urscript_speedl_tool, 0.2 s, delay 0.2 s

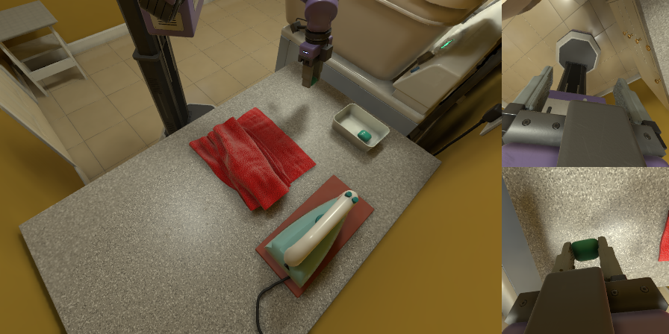R 218 498 606, 13 98 -13, -70 -1 -72, 38. L 52 277 960, 0 100 0, -5 0 -100, 94. Camera 586, 5 87 49, 100 -5 0

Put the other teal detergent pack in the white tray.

speedl(in_tool([0.157, -0.013, 0.043, -0.01, 0.07, 0.05]), a=5) # right
rq_move(159) # right
speedl(in_tool([0.000, 0.000, 0.000, 0.00, 0.00, 0.00]), a=5) # left
rq_move(0) # left
